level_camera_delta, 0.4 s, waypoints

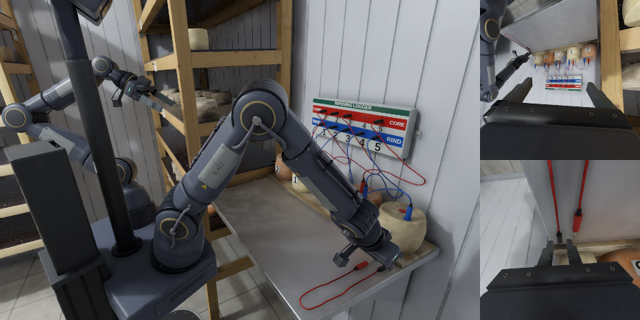R 352 493 498, 52 82 25, -44 0 90, 26. L -268 111 859, 82 58 -5, 6 0 100, 110. Base. Camera 1404, -2 36 93, 100 5 0

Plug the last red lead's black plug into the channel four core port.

R499516499500499500501 L500500500500499501500 B500500500
